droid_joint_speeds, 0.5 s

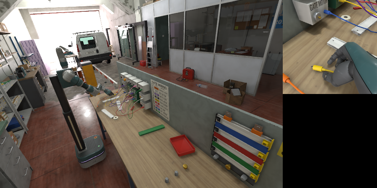R joints 39 -1 -79 69 -8 -96 158, 550 91 893, 55 18 -81, 27 -96 -3, 12, tips 15 28 124, 15 66 125, 6 44 71, -10 41 63, -22 39 59. Torso joints 867. Base. Camera 80 -1814 1763, 40 80 -44, 86 -49 -11

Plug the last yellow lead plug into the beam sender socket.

[0.07, -0.03, -0.06, -0.08, 0.09, 0.05, 0.02, 0.87, 0.000, 0.000, 0.000, 0.000, 0.000, 0.000, 0.000, 0.000, 0.005, 0.000, 0.000, 0.005, 0.000, 0.000, 0.002, 0.001, 0.000, 0.000, 0.000]
